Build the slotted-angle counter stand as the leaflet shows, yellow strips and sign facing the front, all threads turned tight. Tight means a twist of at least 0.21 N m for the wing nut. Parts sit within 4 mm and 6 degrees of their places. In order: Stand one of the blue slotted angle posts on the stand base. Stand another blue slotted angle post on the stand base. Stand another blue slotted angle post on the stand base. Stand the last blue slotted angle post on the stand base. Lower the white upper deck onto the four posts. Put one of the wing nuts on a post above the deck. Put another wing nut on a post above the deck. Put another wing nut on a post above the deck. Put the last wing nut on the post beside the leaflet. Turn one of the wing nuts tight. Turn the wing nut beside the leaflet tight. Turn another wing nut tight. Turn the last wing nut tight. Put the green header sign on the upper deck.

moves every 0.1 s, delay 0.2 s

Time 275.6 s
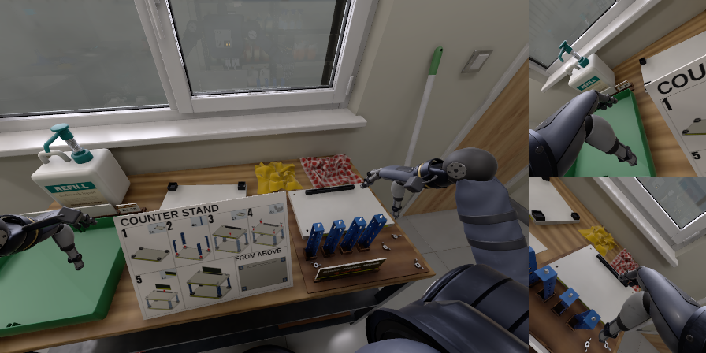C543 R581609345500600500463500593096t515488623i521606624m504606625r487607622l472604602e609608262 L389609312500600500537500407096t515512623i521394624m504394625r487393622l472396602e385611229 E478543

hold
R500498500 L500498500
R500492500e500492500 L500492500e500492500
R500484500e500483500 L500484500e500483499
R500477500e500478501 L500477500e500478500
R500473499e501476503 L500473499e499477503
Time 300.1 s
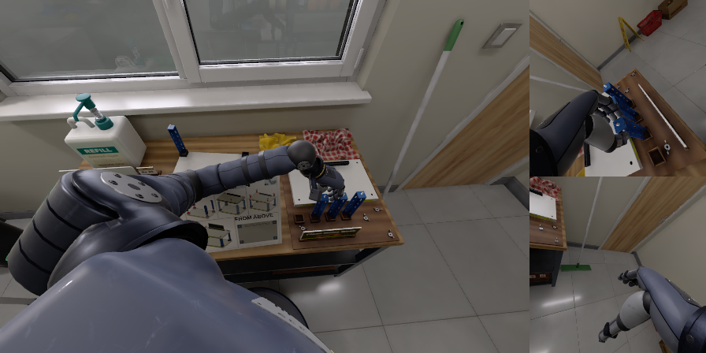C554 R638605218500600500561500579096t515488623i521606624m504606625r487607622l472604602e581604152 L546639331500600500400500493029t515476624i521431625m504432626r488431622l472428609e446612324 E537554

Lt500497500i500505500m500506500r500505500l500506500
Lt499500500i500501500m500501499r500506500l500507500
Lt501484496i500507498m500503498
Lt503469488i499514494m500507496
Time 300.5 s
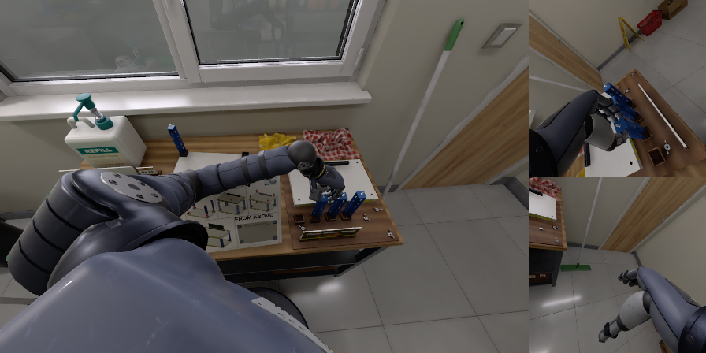C554 R638605218500600500561500579096t515488623i521606624m504606625r487607622l472604602e581604152 L546639331500600500400500493022t515474624i521436626m504438626r488437622l472435609e446612324 E537554

Lt505459481i499520492m500511495
Lt505462482i499521491m500512494
Li500523491m500515494r500501500l500501500
Lt504464483
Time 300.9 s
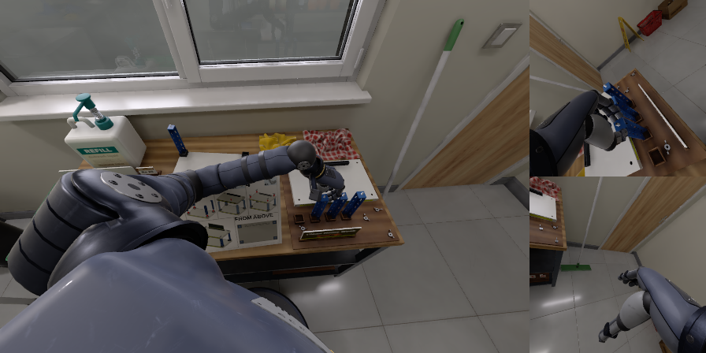C554 R638605218500600500561500579096t515488623i521606624m504606625r487607622l472604602e581604152 L546639331500600500400500493019t516470623i520436625m504436626r488442622l472440609e446612324 E537554

Li499524491m501515494
Li497523491
hold
hold
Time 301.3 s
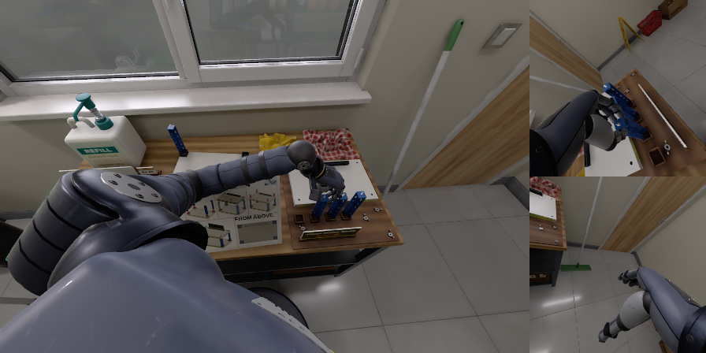C554 R638605218500600500561500579096t515488623i521606624m504606625r487607622l472604602e581604152 L546639331500600500400500493019t515470624i524436625m503436626r488443622l472441609e446612324 E537554

hold
L499500500
hold
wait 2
L500495500
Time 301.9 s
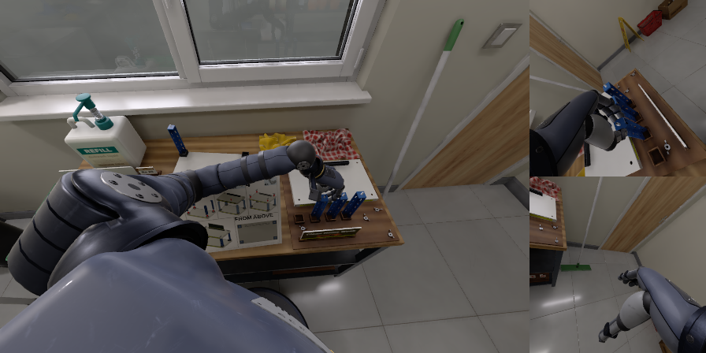C554 R638605218500600500561500579096t515488623i521606624m504606625r487607622l472604602e581604152 L546639331500600500400500493019t515470624i523436625m504436626r488443622l472441609e445612324 E537554

L499489500
L498479502500499500500
L495472505500496500500
L487469512499491500500
L479470520499486501500
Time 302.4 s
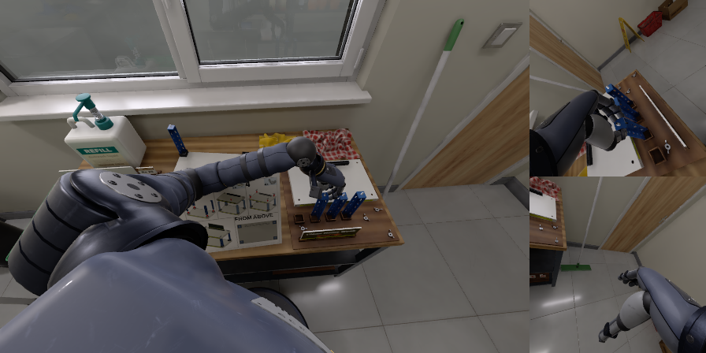C554 R638605218500600500561500579096t515488623i521606624m504606625r487607622l472604602e581604152 L545633332500600500400500492019t515470624i523436625m504436626r488443622l472441609e446610327 E537554

L469474529498479501500
L461479536497474500500
L457483539497471500500e472492499
L456483540498470501500e475492499
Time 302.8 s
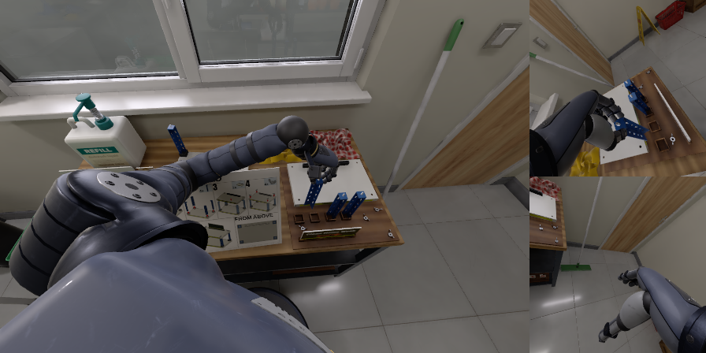C554 R638605218500600500561500579096t515488623i521606624m504606625r487607622l472604602e581604152 L535621342500600498406499467019t515470624i523436625m504436626r488443622l472441609e437606329 E537554

L456483541498470501500
L456484541497470501500t506464483i497524490m501516493
L454485539497470501500
L452487536498470501500
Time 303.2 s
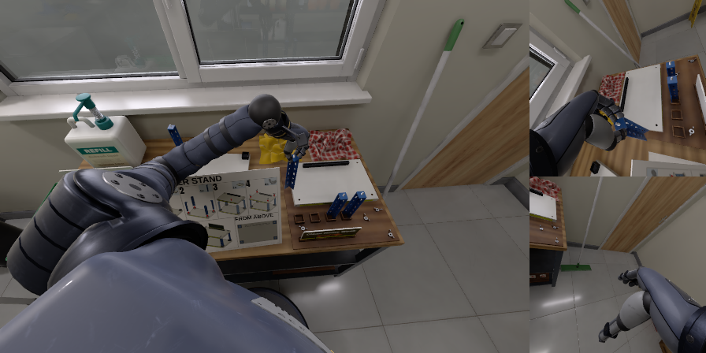C554 R638605218500600500561500579096t515488623i521606624m504606625r487607622l472604602e581604152 L519615357502600495425498434019t515470624i523436625m504436626r488443622l472441609e430603329 E537554

L448490530498470501500
L445494524498470500500t502463483i501524491m500513494
L442497519498470499500
L440499515498470499500
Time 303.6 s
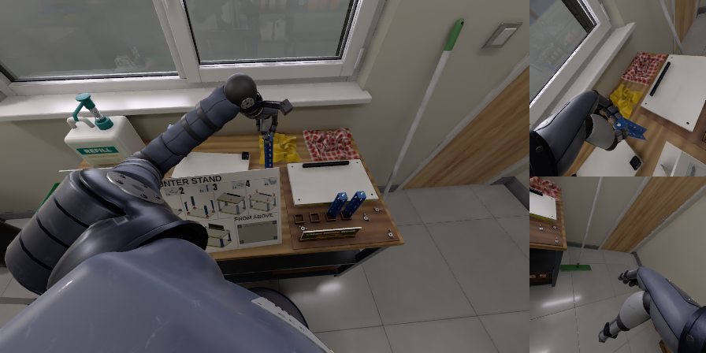C554 R638605218500600500561500579096t515488623i521606624m504606625r487607622l472604602e581604152 L498609372504600492461494408018t519470624i519436625m504438625r488443622l472441609e420598328 E537554

L439500513498470499500
L439500513498470499500t500464483i499525490
L439501511498470499500
L439503508499470499500
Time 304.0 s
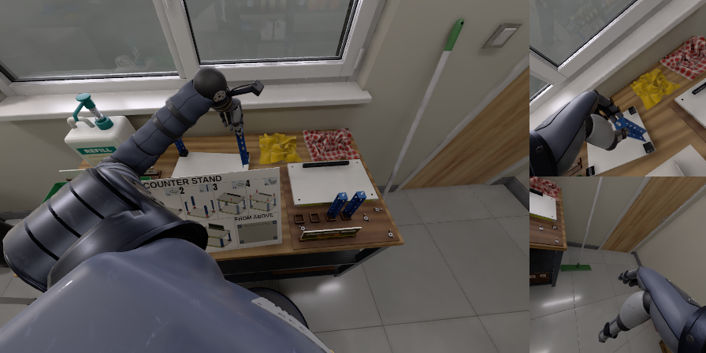C554 R638605218500600500561500579096t515488623i521606624m504606625r487607622l472604602e581604152 L473608380511599492504491400018t518470624i521436626m504438626r488443622l472441609e408595321 E537554

L439505501499470499500
L439507494499470499500
L440509487500470498500
L441511483500470498500
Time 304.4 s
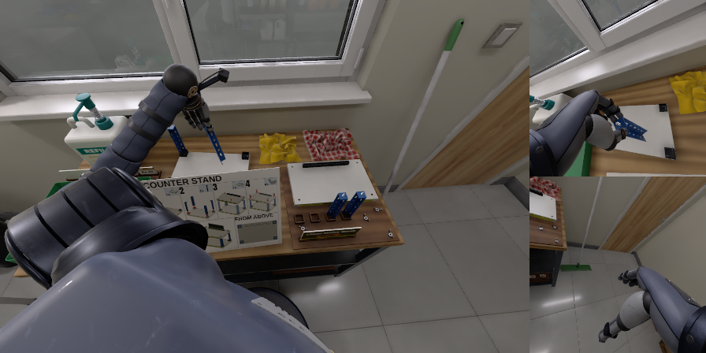C554 R638605218500600500561500579096t515488623i521606624m504606625r487607622l472604602e581604152 L447609383517599496546489412018t516470624i520436626m504437626r488443622l472441609e401598312 E537554

L441511481500470498500
L441511480500470498500
L441512480500470498500
L443513481499471499500
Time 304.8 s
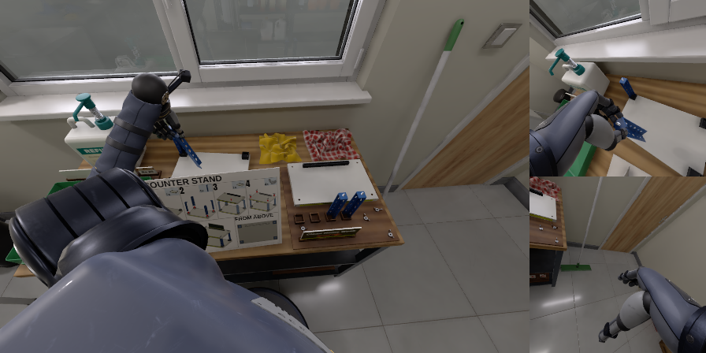C554 R638605218500600500561500579096t515488623i521606624m504606625r487607622l472604602e581604152 L419613377521598507582486445018t516470624i520436626m504437626r488443622l472441609e400606296 E537554

L451515484499475499500e500506484
L461517487500480499500t501465483m501515493e501505486
L475519491500487499500e503505488
L487518495499492500500
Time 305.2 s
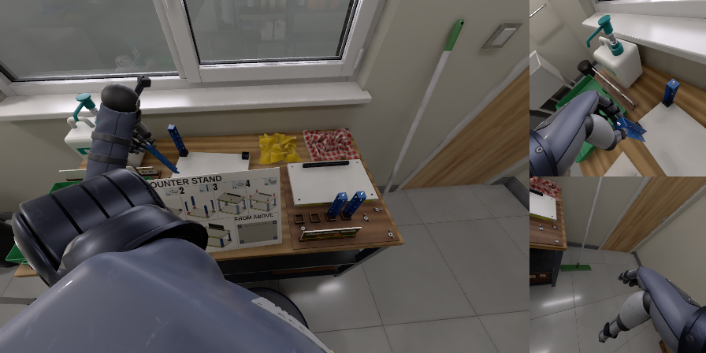C554 R638605218500600500561500579096t515488623i521606624m504606625r487607622l472604602e581604152 L396619370520597515597483481018t516470624i520436626m504437626r488443622l472441609e400609289 E537554

L495514498
L499509499
hold
hold
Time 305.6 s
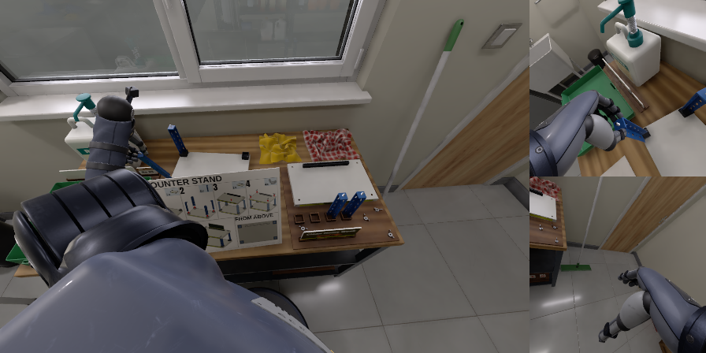C554 R638606218500600500561500579096t515488623i521606624m504606625r487607622l472604602e581604152 L391626368519597516598482491019t513470623i520436626m504436626r488443622l472441609e402611286 E537554

L500499500
hold
Lt505465484m501516493
hold
